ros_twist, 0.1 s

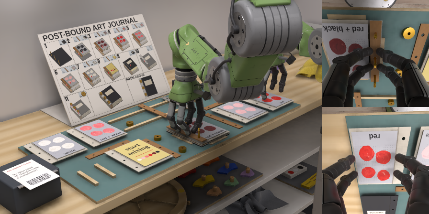R 397 -346 48, 0 0 -100, 0 100 0, 75, tips 18 -46 147, 18 45 147, -18 45 147, -18 -46 147. L 393 46 40, 0 0 -100, 1 100 0, 4, tips 18 8 146, 18 -12 146, -18 -12 147, -18 11 146. Base. Camera -495 939 626, 69 -62 -38, -67 -74 -2

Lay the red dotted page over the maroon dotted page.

right_twist: {linear: {x: -0.001, y: 0.004, z: -0.038}, angular: {x: 0.00, y: 0.00, z: 0.00}}
right_gripper: {position: 0.075}
right_thumb: {thumb_x: 0.000, thumb_y: 0.000, thumb_z: 0.000}
right_index: {index_x: 0.000, index_y: 0.000, index_z: 0.000}
right_middle: {middle_x: 0.000, middle_y: 0.000, middle_z: 0.000}
right_ring: {ring_x: 0.000, ring_y: 0.000, ring_z: 0.000}
left_twist: {linear: {x: 0.001, y: -0.001, z: -0.011}, angular: {x: 0.00, y: 0.00, z: 0.00}}
left_gripper: {position: 0.000}
left_thumb: {thumb_x: 0.000, thumb_y: 0.000, thumb_z: 0.000}
left_index: {index_x: 0.000, index_y: 0.000, index_z: 0.000}
left_middle: {middle_x: 0.000, middle_y: 0.000, middle_z: 0.000}
left_ring: {ring_x: 0.000, ring_y: 0.000, ring_z: 0.000}
cmd_vel: {linear: {x: 0.000, y: 0.000}, angular: {z: 0.00}}
